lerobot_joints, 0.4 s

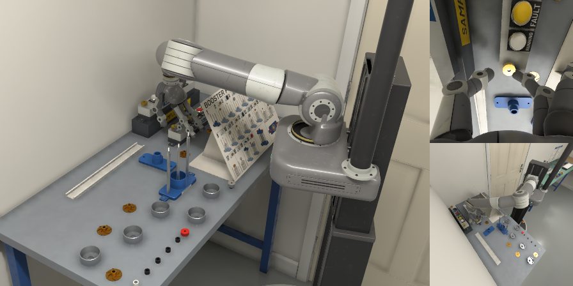R joints -8 76 -67 90 54 79 99, 569 -332 938, 2 -1 -100, -95 31 -2, 35, tips 0 -26 176, 30 122 159, 0 32 179, -30 123 159. Torso joints 893. Base. Camera 139 1292 1903, 13 -84 -53, -98 -19 6
{"j1.pos": -8.0, "j2.pos": 76.4, "j3.pos": -67.0, "j4.pos": 90.0, "j5.pos": 53.6, "j6.pos": 79.4, "j7.pos": 99.2, "grip.pos": 23, "thumb_x.pos": 0.0, "thumb_y.pos": -26.5, "thumb_z.pos": 175.8, "index_x.pos": 30.3, "index_y.pos": 122.4, "index_z.pos": 159.1, "middle_x.pos": 0.0, "middle_y.pos": 32.2, "middle_z.pos": 179.5, "ring_x.pos": -30.3, "ring_y.pos": 122.8, "ring_z.pos": 158.8, "t1.pos": 892.6, "forward.pos": 0.0, "left.pos": 0.0, "turn_left.pos": 0.0}

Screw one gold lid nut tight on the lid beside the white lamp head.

{"j1.pos": -8.2, "j2.pos": 76.6, "j3.pos": -67.0, "j4.pos": 89.3, "j5.pos": 53.6, "j6.pos": 79.5, "j7.pos": 100.0, "grip.pos": 11, "thumb_x.pos": 0.0, "thumb_y.pos": -26.4, "thumb_z.pos": 175.8, "index_x.pos": 30.3, "index_y.pos": 125.0, "index_z.pos": 156.6, "middle_x.pos": 0.0, "middle_y.pos": 17.9, "middle_z.pos": 176.1, "ring_x.pos": -30.3, "ring_y.pos": 125.2, "ring_z.pos": 156.4, "t1.pos": 892.6, "forward.pos": 0.1, "left.pos": 0.0, "turn_left.pos": 0.0}
